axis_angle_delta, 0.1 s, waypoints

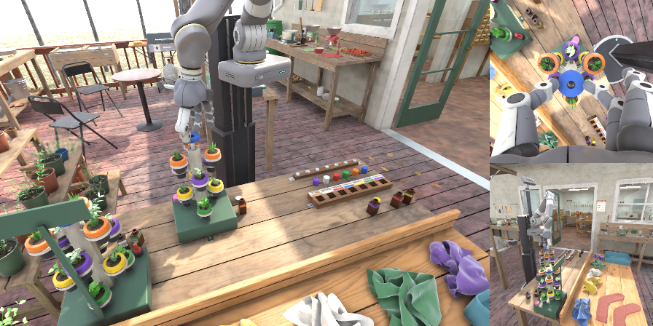R 287 -433 1158, -11 -9 -99, -61 80 -1, 45, tips 0 -36 176, 30 99 175, 0 33 177, -30 95 176. Base. Camera 965 -741 1520, -66 51 -55, 62 78 -2

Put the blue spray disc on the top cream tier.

position: -0.1 -0.1 -1.2; rotation: 0.72 0.55 -0.43 0.9; gripper: 3.0; thumb: 0.0 1.0 -0.3; index: 0.0 0.1 -0.1; middle: 0.0 -1.4 -0.4; ring: 0.0 0.0 0.0
base: 0.0 0.0 -0.1
